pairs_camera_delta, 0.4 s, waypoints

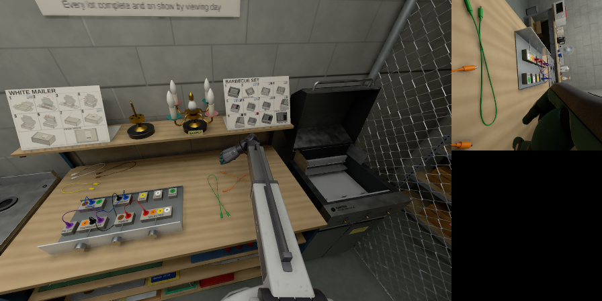R -9 72 1010, -40 34 85, -77 38 -51, 8, tips 15 28 122, 15 66 123, 6 36 87, -9 31 79, -18 32 70. Base. Camera 825, 0 -79 -61

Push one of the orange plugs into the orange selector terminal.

position x=-5 y=+37 z=+84 rotation rx=+7.3 ry=-10.8 rz=+0.7 grip=+1 thumb thumb_x=+0 thumb_y=+0 thumb_z=+0 index index_x=-1 index_y=+1 index_z=+0 middle middle_x=+0 middle_y=+0 middle_z=+0 ring ring_x=+0 ring_y=+0 ring_z=+0 little little_x=+0 little_y=+1 little_z=+0 | base forward=+0 left=+0 turn_left=+0.0
